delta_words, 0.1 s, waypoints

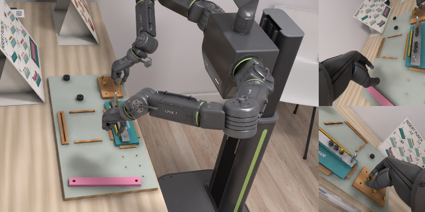R -11 1122 1532, 0 100 0, -97 0 -26, 3, tips 13 28 105, 13 50 105, 5 37 60, -9 34 52, -18 34 47. L -12 1035 1144, -1 100 0, 91 1 -42, 18, tips 12 -18 104, 13 -60 106, 6 -37 62, -9 -34 55, -18 -33 50. Base. Camera 1208, 8 62 78, 99 -14 0

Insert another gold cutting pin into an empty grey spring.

R right 1 up 62 near 27 tipaway 0 close 2t500503499i500497499m500500500r501500501l500500500 L near 1 open 1t500500500i500500500m500500500l500500499 B500500500
